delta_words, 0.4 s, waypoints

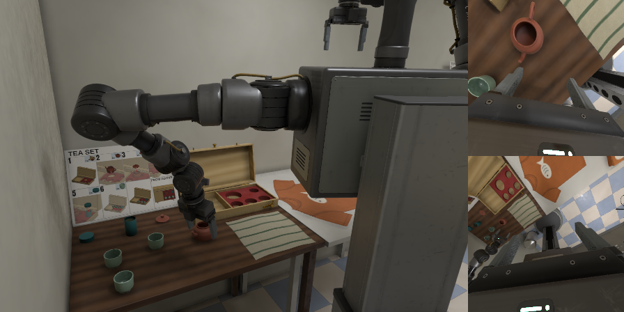R 375 -53 1078, 0 100 0, 100 0 7, 110. L -93 526 843, 15 96 23, 83 0 -55, 88. Base. Camera 619, 1 31 95, 100 -2 0

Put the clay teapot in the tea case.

R right 0 L left 5 down 10 away 83 tipnear 7 ccw 26 tipleft 2 B500500500
